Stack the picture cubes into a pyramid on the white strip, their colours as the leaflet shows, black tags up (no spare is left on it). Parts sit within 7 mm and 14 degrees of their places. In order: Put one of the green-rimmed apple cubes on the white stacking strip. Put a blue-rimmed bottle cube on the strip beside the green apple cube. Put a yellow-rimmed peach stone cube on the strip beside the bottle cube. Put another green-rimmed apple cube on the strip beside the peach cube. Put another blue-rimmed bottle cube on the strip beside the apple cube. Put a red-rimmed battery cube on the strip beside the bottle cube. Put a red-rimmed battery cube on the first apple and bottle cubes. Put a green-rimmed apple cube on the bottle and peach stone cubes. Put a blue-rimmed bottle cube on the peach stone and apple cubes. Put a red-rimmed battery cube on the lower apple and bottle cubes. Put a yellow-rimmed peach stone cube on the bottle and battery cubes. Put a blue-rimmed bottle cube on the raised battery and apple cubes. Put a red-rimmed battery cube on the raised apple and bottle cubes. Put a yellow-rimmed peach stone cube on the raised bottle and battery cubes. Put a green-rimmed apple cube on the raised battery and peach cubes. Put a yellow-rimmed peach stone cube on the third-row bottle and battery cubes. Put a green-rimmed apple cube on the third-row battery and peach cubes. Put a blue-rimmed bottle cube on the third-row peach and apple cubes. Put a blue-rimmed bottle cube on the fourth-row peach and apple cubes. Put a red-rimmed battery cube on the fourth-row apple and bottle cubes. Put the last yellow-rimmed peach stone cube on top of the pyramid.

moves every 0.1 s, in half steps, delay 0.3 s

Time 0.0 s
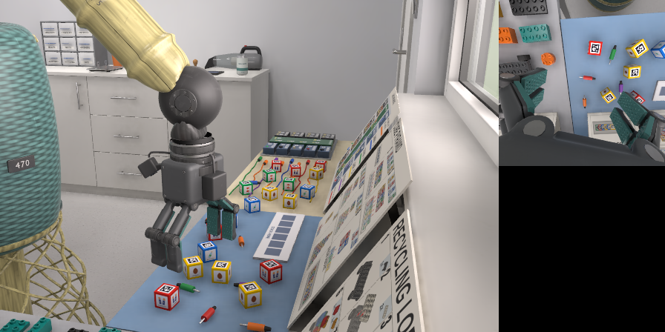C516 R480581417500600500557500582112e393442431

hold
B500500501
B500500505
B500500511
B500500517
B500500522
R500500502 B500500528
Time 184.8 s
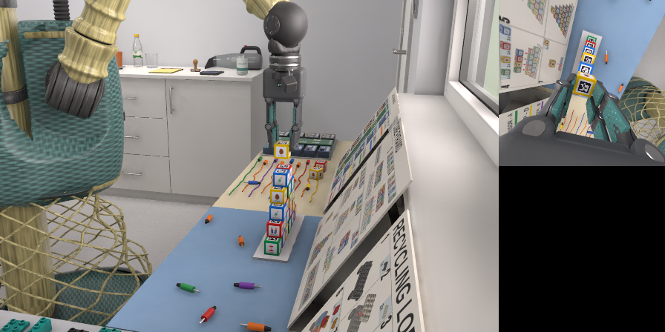C516 R518559499500600500403500525029e449427564

hold
hold
R502512506
R505526510500502500500
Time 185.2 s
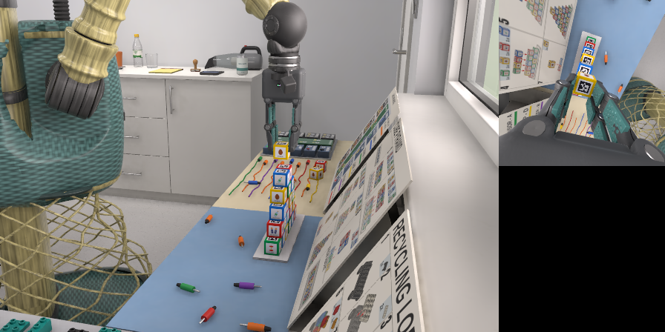C516 R518559498500600500403500525029e449427564

R505528508
R502522502
R498514500e510506499
R500508502500500500515
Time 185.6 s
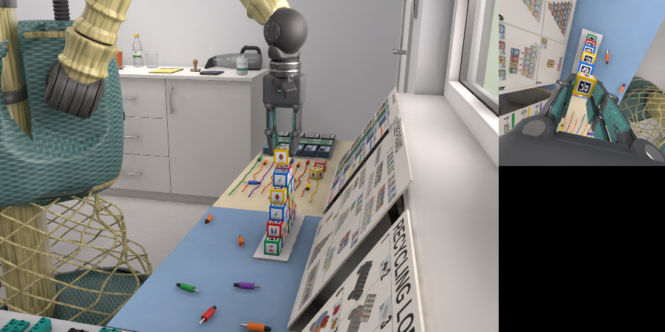C516 R519563499500600500403500526029e451428564

R500504502
hold
R500500500
hold
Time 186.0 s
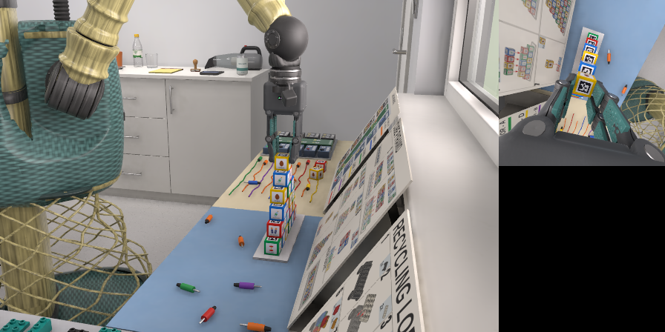C516 R519566500500600500404499526043e453430563

hold
R498498500
hold
hold
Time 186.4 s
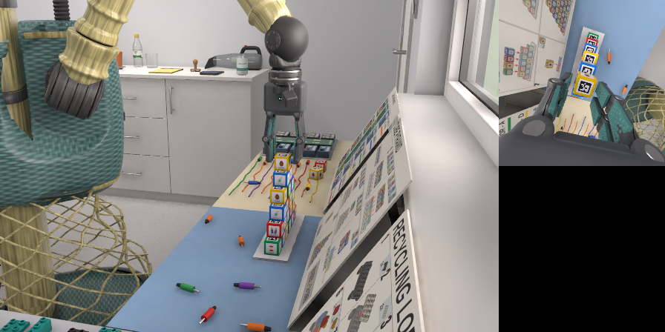C516 R519566500500600500404500526044e453430563

hold
hold
R500500502
R502500504
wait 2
R498498500
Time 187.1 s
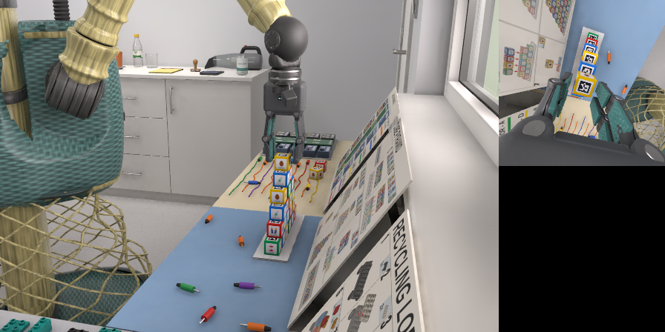C516 R519566500500600500404500526044e453430563

hold
R498492500
R498480502
R488464505
R470450508
R449450514500500500540e444472532
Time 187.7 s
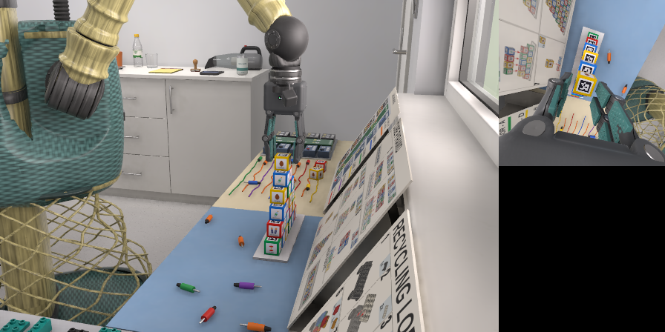C516 R519564500500600500404500526044e452429564

R427460521500500500540e439472542
R413474524500500500540e453480567
R407482525500500500540e474492592
R414488526500500502528e489502595
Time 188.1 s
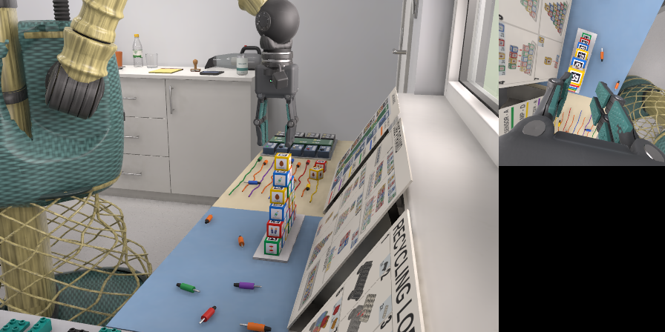C516 R511555502500600500403500526054e440423570

R419492524e479500572
R433494517e469496540
R455496509e475494520
R476498506
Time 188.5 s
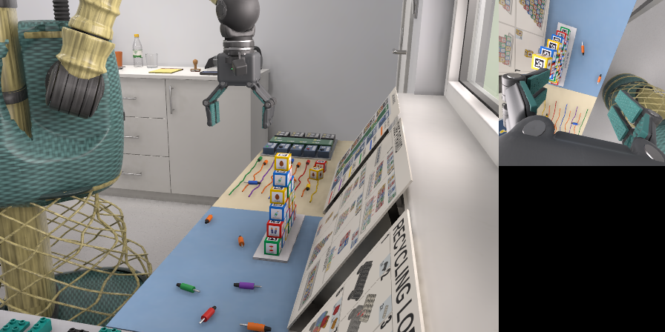C516 R494551507501600500403501526111e436422585

R494500504
hold
R498500500
hold
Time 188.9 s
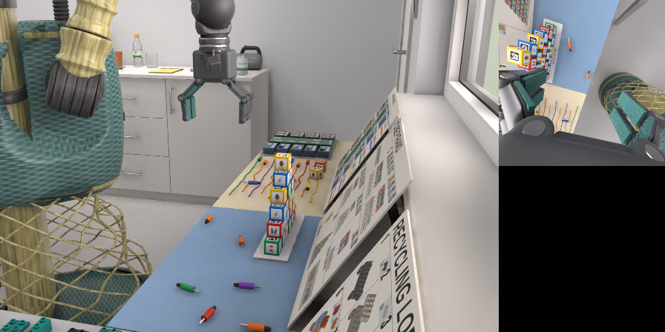C516 R483550510500600500403500526111e430421591

hold
hold
hold
hold
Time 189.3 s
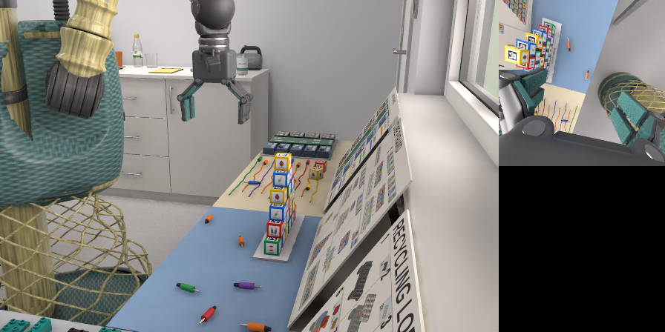C516 R483551510500600500403500526111e430421591

hold
hold
hold
hold
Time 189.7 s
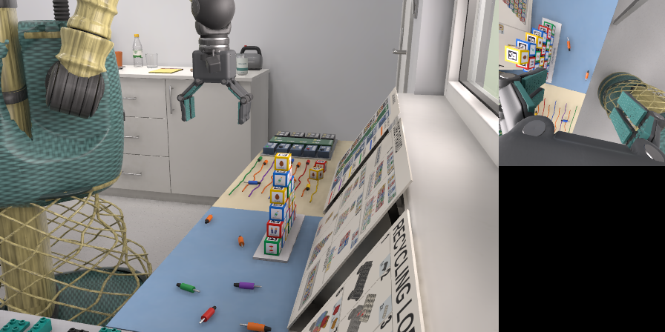C516 R483551510500600500403500526111e430421591

hold
hold
hold
hold
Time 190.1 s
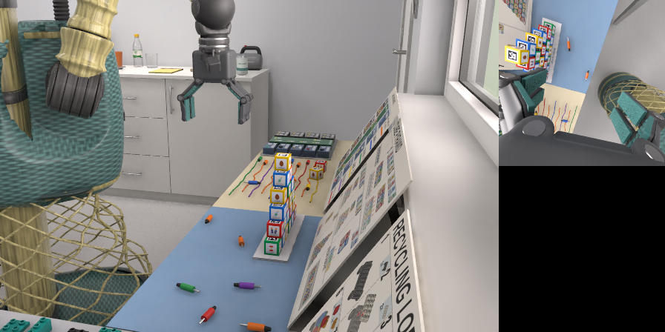C516 R483551510500600500403500526111e430421591

done
